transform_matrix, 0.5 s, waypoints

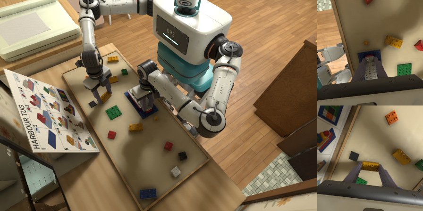R 486 -106 32, 1 0 -100, -96 -28 0, 63. L 358 94 50, 3 -1 -100, 100 -9 3, 31. Base. Camera 638 489 816, -36 -40 -84, -77 64 2
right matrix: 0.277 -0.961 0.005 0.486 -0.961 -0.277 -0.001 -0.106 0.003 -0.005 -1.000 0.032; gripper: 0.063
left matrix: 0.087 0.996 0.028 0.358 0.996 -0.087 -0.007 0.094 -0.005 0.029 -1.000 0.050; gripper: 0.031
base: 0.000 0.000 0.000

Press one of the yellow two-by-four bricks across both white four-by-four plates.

right matrix: 0.277 -0.961 0.000 0.487 -0.961 -0.277 -0.004 -0.106 0.004 0.001 -1.000 0.033; gripper: 0.053
left matrix: 0.088 0.996 0.027 0.358 0.996 -0.088 -0.006 0.094 -0.004 0.028 -1.000 0.043; gripper: 0.046
